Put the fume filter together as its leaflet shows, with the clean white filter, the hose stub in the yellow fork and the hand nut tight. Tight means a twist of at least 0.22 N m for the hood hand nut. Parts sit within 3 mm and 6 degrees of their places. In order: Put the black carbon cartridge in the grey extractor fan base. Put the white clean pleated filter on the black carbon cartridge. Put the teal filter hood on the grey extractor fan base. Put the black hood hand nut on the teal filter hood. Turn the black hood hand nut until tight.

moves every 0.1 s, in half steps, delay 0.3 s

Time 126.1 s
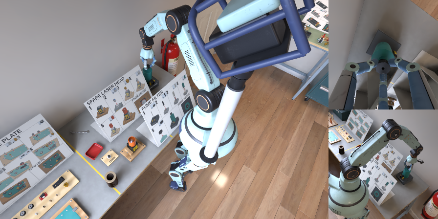C554 R480731510500600500575500434027t500479646i519511646m481511646e519614455

Rt500498500i502501500m498501500
Rt500496500i503502500m496502500
R500500500t500494500i505503500m494503500
Rt500494500i505503500
hold
Ri502501500
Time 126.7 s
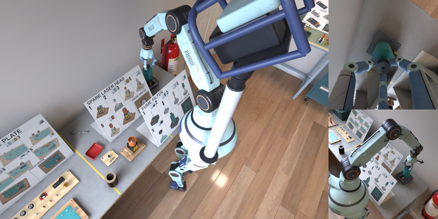C554 R479731510500600500575500434035t500475646i522513646m478513647e519614455

hold
hold
R500500500500478500500
R500500500500436500500
R500500500500406500500
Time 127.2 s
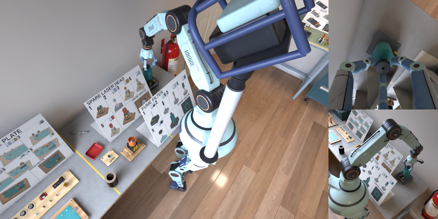C554 R480731510500600500575500434043t500471646i526515647m475515647e519614455

R500500500500396500500
R500500500500398500500
R500500500500396500500
R500500500500396500500
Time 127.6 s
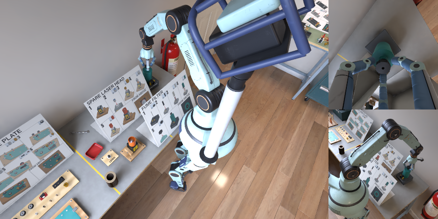C554 R480731510500600500598500478043t500470646i526515647m474515647e519614455

R500500500500396500500
R500500500500398500500
R500500500500398500500
R500500500500398500500
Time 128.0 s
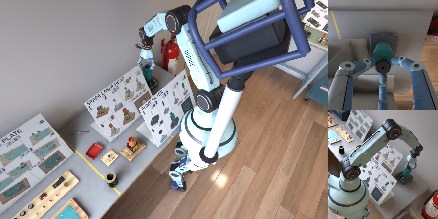C554 R480731510500600500584500554043t500470646i526515647m474515647e519614455

R500500500500396500500
R500500500500396500500t500504500i496498500m505497500
R500500500500396500500
R500500500500420500500t500504500i496498500
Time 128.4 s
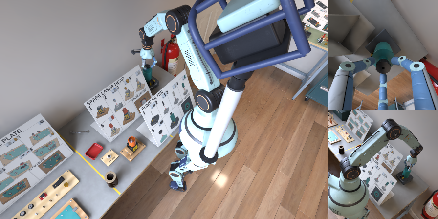C554 R480731510500600500522500597043t500470646i526515647m474515647e519614454

R500500500500464500500t500504500i496498500m505497500
Rt500504500i496498500m505497500
Rt500504500i496498500m505497500
R500500500500500500500t500499500i496497500m501500499
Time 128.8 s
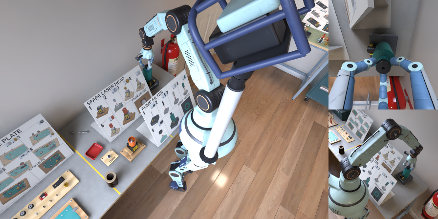C554 R480731510500600500458500591033t500475646i522513647m479512647e519614454

Rt500503499i495497498m506496497
Rt500510496i487493494m515492493
R500500500499524498500t500514495i485491492m518490491
R500500500500564500500
R499500498500592500500t500512495i485492492m516491492
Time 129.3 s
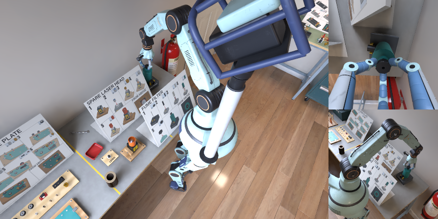C554 R480731510500600500458500591029t500476647i519511647m481511647e519614454

R500500500500602500500i484492491m517490491
R500500500500604500500t500514494i481490490m519489490
R500500500501604502500t500515493i480489489m521488488
R500498500501604502500t500516492i479489488m522487487
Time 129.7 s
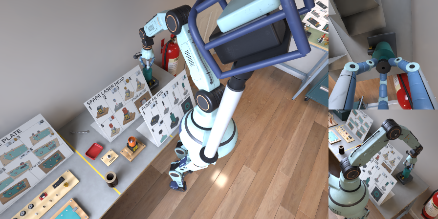C554 R480731510501600500517500599027t500478646i519511646m482510647e519614455

R498498501500604500500
R498500501500602500500
R498498501500604500500
R501498502500602500500
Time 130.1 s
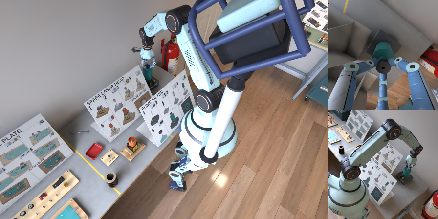C554 R480731510500600500575500566026t500478646i519510646m483510647e519614455

R501498502500604500500
R501498502501604502500
R501498502501604502500
R501498502500580500500
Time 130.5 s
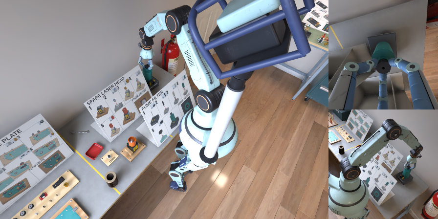C554 R480731510500600499600500494026t500478646i519511646m482509647e519614455

R501498502500538500500
hold
hold
Rt500512495i484491492m517491491
